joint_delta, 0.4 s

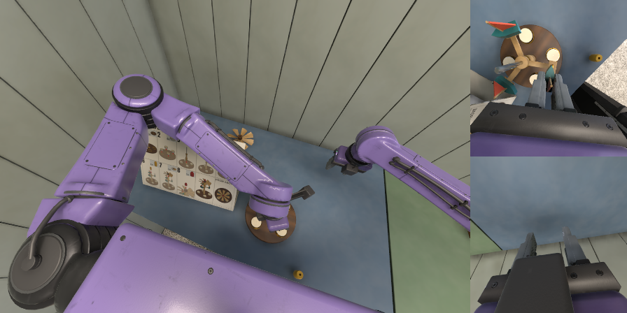R joints 76 59 98 111 -82 -97 -92, 525 -240 172, 26 -2 -96, 10 100 0, 49. L joints 101 17 75 129 57 76 29, 284 -59 175, 11 -23 -97, -91 -42 0, 16. Torso joints 826. Base. Head 17 56. Camera 118 20 710, 54 16 -83, 29 -96 0

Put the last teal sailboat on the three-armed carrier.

L496483501483500500501494 B500500500 E500500
